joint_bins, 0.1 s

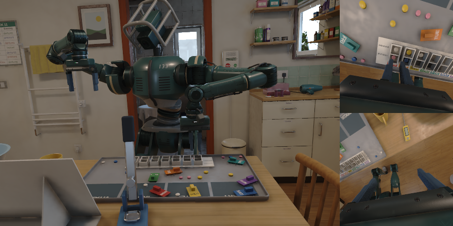R joints 135 55 -107 117 -58 97 -120, 351 -224 1111, 0 0 -100, 0 -100 0, 110. L joints 88 66 -101 130 -99 81 -102, 339 247 870, 1 0 -100, 23 -97 0, 18. Torso joints 361. Base. Camera 1239 435 1191, -94 -30 -19, -29 95 -5

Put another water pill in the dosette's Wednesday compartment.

128 128 128 128 128 128 128 255 125 148 126 134 124 126 115 42 128 128 128 128
